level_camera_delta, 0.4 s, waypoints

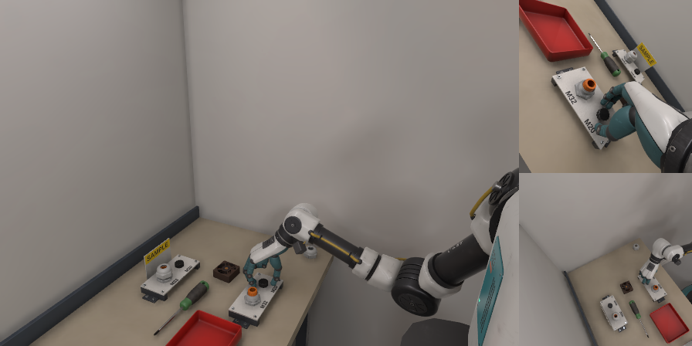R 16 654 827, 1 100 1, -100 1 0, 39, tips 15 20 124, 24 74 125, 6 74 126, -10 40 66, -21 39 60. Base. Camera 693, 0 37 93, 100 -1 0

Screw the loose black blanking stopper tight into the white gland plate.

R499500502499404500501t500500500i500500500m500500500r500500500l501500499 B500500500
